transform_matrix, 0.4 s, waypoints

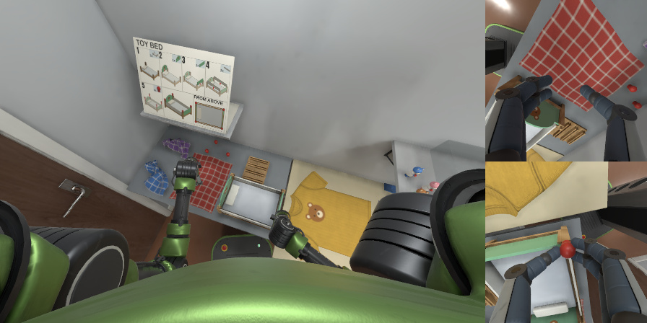R 206 -168 124, -5 4 -100, -89 46 7, 12, tips 0 -15 143, 12 16 146, -12 13 146. L 463 207 172, 0 0 -100, 98 21 0, 42, tips 0 30 145, 12 -29 147, -12 -29 147. Base. Camera 97 -4 1003, 47 -3 -88, -6 -100 0
right matrix: -0.460 -0.886 -0.054 0.206 -0.888 0.459 0.039 -0.168 -0.010 0.066 -0.998 0.124; gripper: 0.012; thumb: 0.000 -0.015 0.143; index: 0.012 0.016 0.146; middle: -0.012 0.013 0.146
left matrix: -0.215 0.977 -0.003 0.463 0.977 0.215 -0.001 0.207 0.000 -0.003 -1.000 0.172; gripper: 0.042; thumb: 0.000 0.030 0.145; index: 0.012 -0.029 0.147; middle: -0.012 -0.029 0.147
base: 0.000 0.000 0.000

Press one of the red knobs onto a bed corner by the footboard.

right matrix: -0.459 -0.887 -0.052 0.205 -0.888 0.458 0.039 -0.169 -0.011 0.064 -0.998 0.125; gripper: 0.000; thumb: 0.000 0.017 0.123; index: 0.012 -0.013 0.132; middle: -0.012 -0.015 0.130
left matrix: -0.215 0.977 -0.003 0.463 0.977 0.215 -0.001 0.207 -0.001 -0.003 -1.000 0.172
